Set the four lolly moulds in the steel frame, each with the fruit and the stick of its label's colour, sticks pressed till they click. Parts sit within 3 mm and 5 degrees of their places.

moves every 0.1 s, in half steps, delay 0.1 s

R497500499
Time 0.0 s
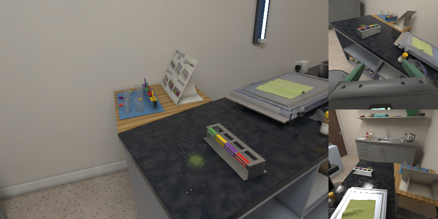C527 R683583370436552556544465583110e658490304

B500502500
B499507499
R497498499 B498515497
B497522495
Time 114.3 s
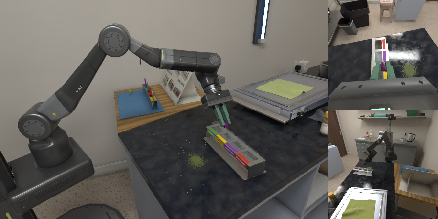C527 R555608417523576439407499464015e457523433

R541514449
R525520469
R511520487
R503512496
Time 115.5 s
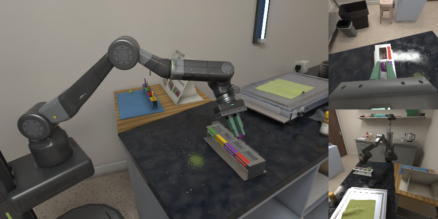C527 R563615408522576438406500466015e465533427

R496512500498500501515
R496508500
hold
hold
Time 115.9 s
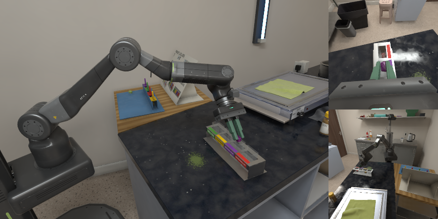C527 R563617408521575438406499467015e466535428

hold
hold
hold
hold
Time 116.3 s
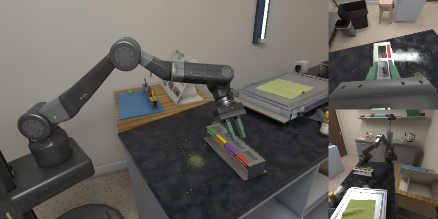C527 R563617408521575438406499466030e466534428

hold
hold
R495498503
hold
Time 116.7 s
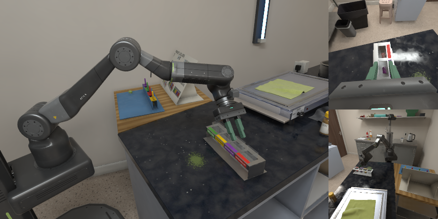C527 R563617408521575438406499467030e466534428

hold
hold
R494478505499500498524
R485462515
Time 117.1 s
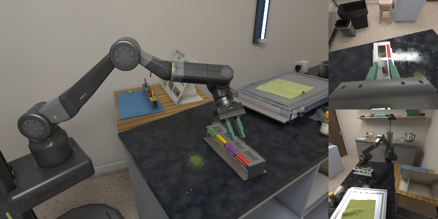C527 R562617408521575437406499467030e465534428

R468462542502496499500
R450478569500492500500
R440486583500488500500
R437494587500484500500
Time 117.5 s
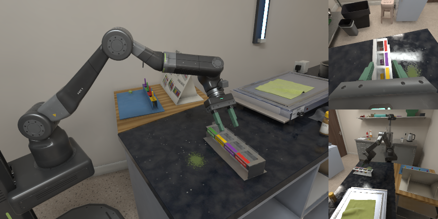C527 R554611419525575438407500462054e460526432

R436494590500478500500
R437496591500474500500
R436494590500472500500
R439496590501468502500
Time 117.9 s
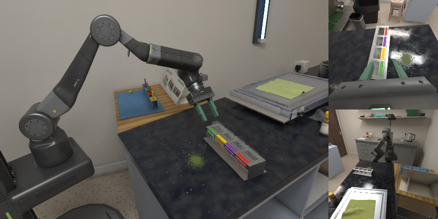C527 R541610439536574444415500447054e449515441

R439496590501466502500
R437496591500468500500
R437494591500468500500
R438494593500468500500
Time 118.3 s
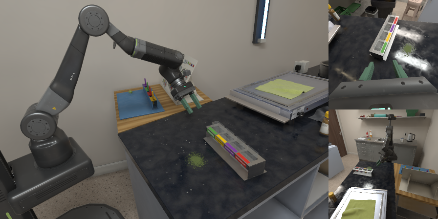C527 R527609459548574454431499427054e438507448

R437496591500468500500
R437496591500468500500
R437496591502468499500
R435496592502468499500
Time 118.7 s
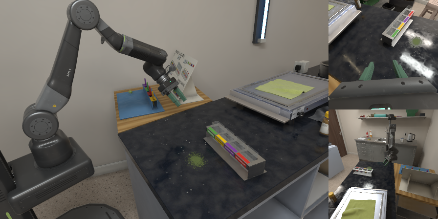C527 R514609480558574467451499413054e427502454

R437496591500468500500
R437496591501466502500
R436496594501466502500
R435496592500468500500
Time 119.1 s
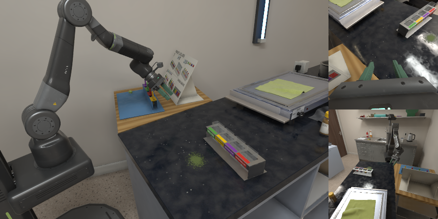C527 R500608500565574483475500403054e418499459

R435496592500468500500
R434496591500468500500
R435496592502466499500
R435496592503466501500
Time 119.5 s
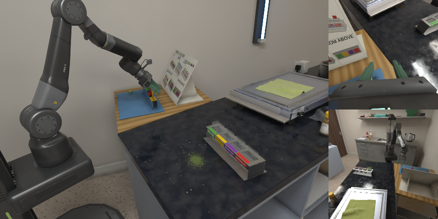C527 R486608521567574499500499400054e411498464

R434494591501468502500
R434494591500468500500
R434496593500466500500
R434496593500466500500
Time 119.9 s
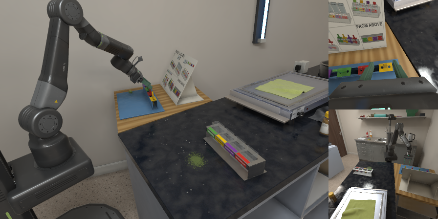C527 R471607542565574516525499403054e405498469

R434496591503468501500
R434496589503468501500
R433496591500466500500
R433496591500466500500
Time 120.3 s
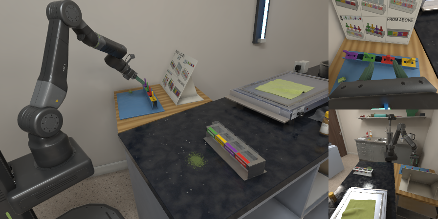C527 R456606563559574532548499412054e401500476

R432498590503466501500
R432498590503468501500
R434506589500470500500
R434516586500472500500
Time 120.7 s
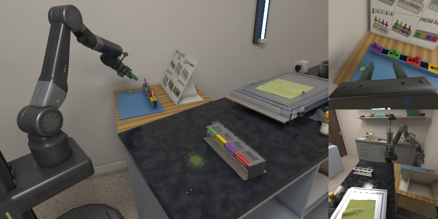C527 R441606583550574545568499427054e398504483

R440534579503478501500
R447548571503484501500
R461558550500488500500
R476560528
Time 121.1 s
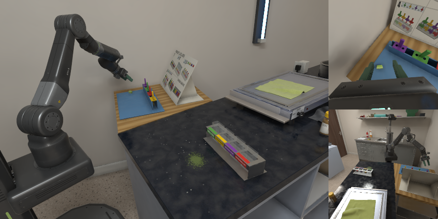C527 R429615601542574552578499438054e396513494

R492548511
R496532502503498501500
R499514498
hold
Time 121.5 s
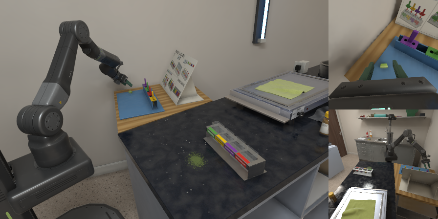C527 R427625603541574553580500439054e396519501

R501496497500500500500
hold
R500502500
R505520506
R512540510500502500500
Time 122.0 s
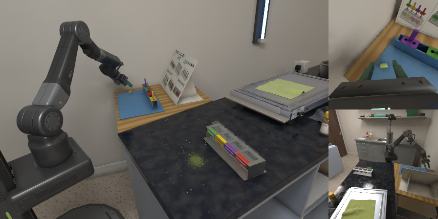C527 R427626604541574553580500440054e396520502

R512548510
R508544507500502500478
R503532501
R501520497
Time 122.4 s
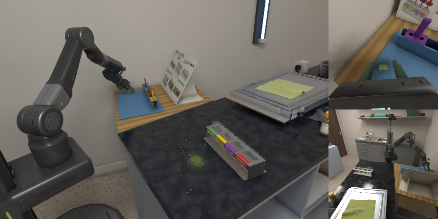C527 R429636606542574552579500438052e398527507

R501508497
hold
R499498498
R499498498500500500497
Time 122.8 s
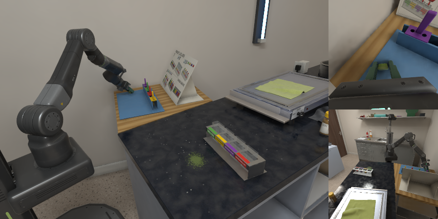C527 R429638606542574553579500438032e398529508

hold
hold
R498498496500500500496
hold
hold
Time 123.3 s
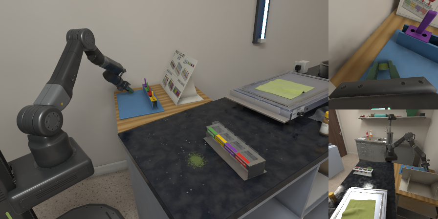C527 R429638606542574552579499438028e398529508

R501498497
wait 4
R503498496
hold
R503498496
hold
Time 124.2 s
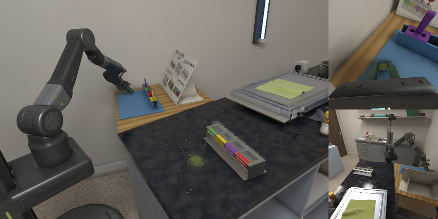C527 R429638606542574552579499438028e398529508

hold
R499476498
R501452497503500501500
R504432491506500499500
R511424483507502496500
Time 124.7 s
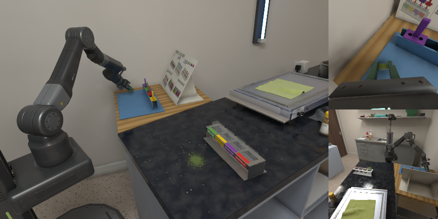C527 R429633606541574553579500438028e398526506

R525418469508504494500
R538420451508506494500
R550432436508508494500
R560448424507508492500
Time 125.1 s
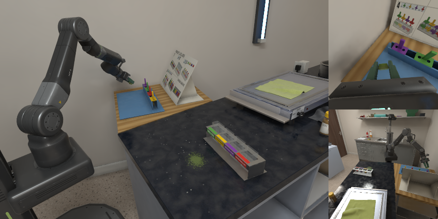C527 R435616599546569556577501436028e398514496

R563464418504508491500
R564474415503508492500
R564484415501510493500
R566490414501510493500
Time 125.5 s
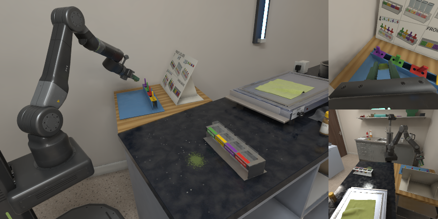C527 R448608582553564556573499432028e400505483

R565494412502508495500
R565496412500508496500
R565496412500508496500
R565498412501508497500
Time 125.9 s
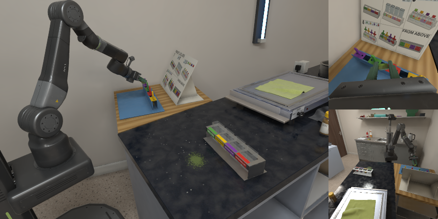C527 R463606563559561553569497428028e403500474

R563498413504508498500
R564498415504508498500
R564496415504506500500
R563496413505506502500
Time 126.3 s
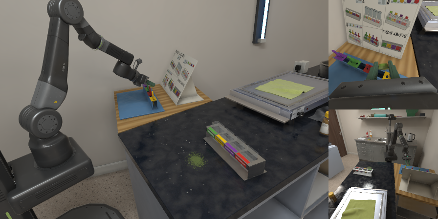C527 R477606544563559551565497424028e407497466

R561498414506504503500
R562498416506502503500e523496466
R562498416507502505500e526498464
R559498415505502506500
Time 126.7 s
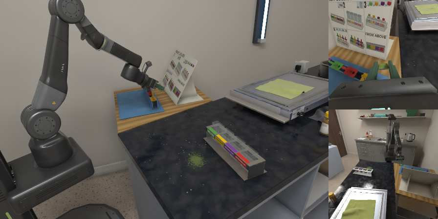C527 R492606526562558552563503422028e412496457

R561498414504502507500
R561498414502504508500
R561500414499506507500
R561498414498506505500
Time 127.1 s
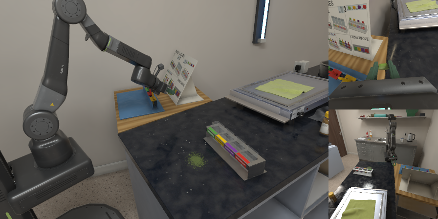C527 R505606507560560553561509422028e418496450

R561498414496508505500
R561500414494510505500
R561500414492512506500
R562500411489512506500
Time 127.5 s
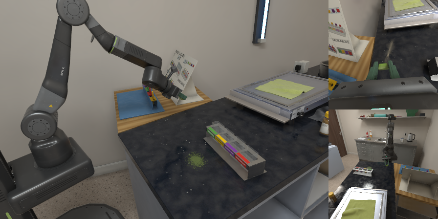C527 R519606488559564549557510418028e424498444

R562500411488512504500
R562500411488514504500
R560498412488514504500
R561498414490516503500
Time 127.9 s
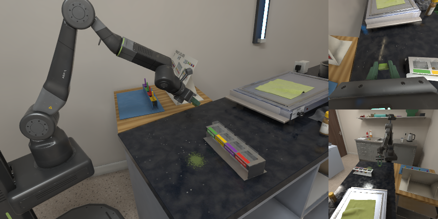C527 R534607468560570538548506413028e431501440

R561500414493516499500
R559502418495514498500
R549510429495512498500
R538520447497510499500
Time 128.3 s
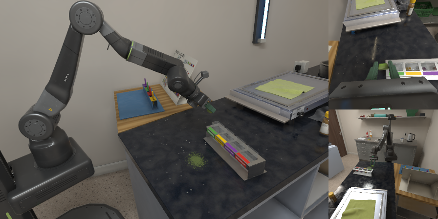C527 R548607449563573527539501408028e438505435

R520524469498506501500
R507522487499504503500
R500512496
hold
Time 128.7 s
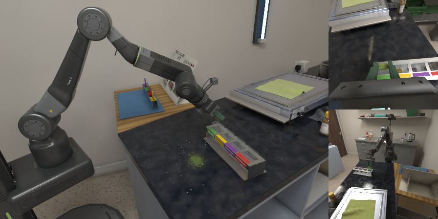C527 R553612441563574523534500406028e444509433

hold
hold
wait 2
R496498505
hold
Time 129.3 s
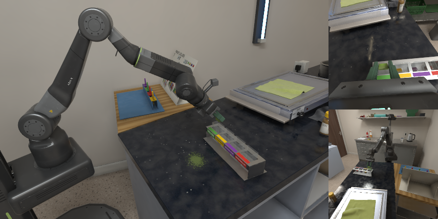C527 R553613441563574522533500406028e444510433

hold
hold
R495508498
R495518498497500499500
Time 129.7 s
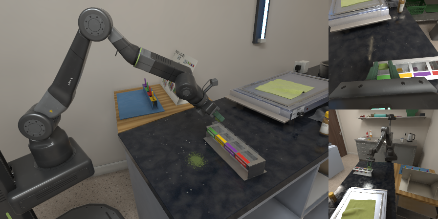C527 R553613442563574522533500406028e444510433

R495518498
R496512500500500500513
R497506499
R498502501
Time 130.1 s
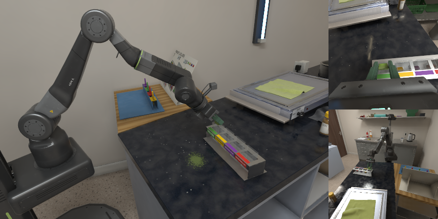C527 R553617441563575522533499406028e446511434

hold
hold
R497498499
hold
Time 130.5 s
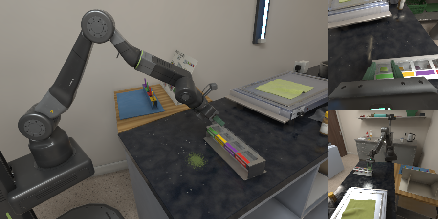C527 R553617441563575522533499406041e446511434

hold
hold
hold
R494478505501500497494
